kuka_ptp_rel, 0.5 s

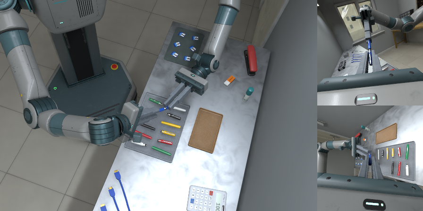R joints 65 5 -33 75 -90 95 -150, 655 101 242, -21 79 -58, 36 -49 -80, 11. L joints 97 61 -127 107 -130 -35 16, 632 176 198, 41 -91 -1, -89 -40 -21, 12. Torso joints 635. Camera 1089 -159 1263, -39 25 -89, 44 90 6

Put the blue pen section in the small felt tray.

R: PTP_REL {A1 -0.29, A2 -0.29, A3 -0.30, A4 0.06, A5 -0.30, A6 -0.42, A7 -0.02}
R: GRIP(1.4)
L: GRIP(0.1)
